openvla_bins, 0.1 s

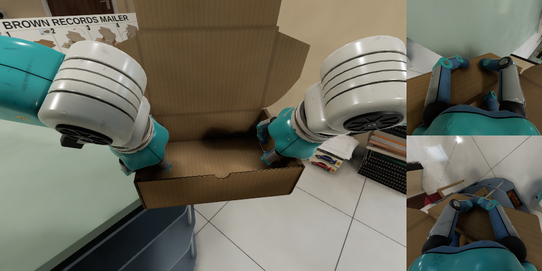R 142 23 386, -5 32 95, -67 69 -27, 12, tips 0 -6 123, 6 0 123, 0 19 123, -21 0 123. L -98 35 370, -4 32 95, -75 -64 19, 21, tips 0 21 121, 20 0 120, 0 -13 118, -6 0 121. Base. Head 1 35. Camera 1050, 0 -81 -58

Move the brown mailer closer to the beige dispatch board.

128 128 128 128 128 128 1 128 128 128 128 128 128 128 128 128 128 128 128 128 128 128 128 128 128 35 128 128 128 128 128 128 128 128 128 128 128 128 131 130 113 128 128
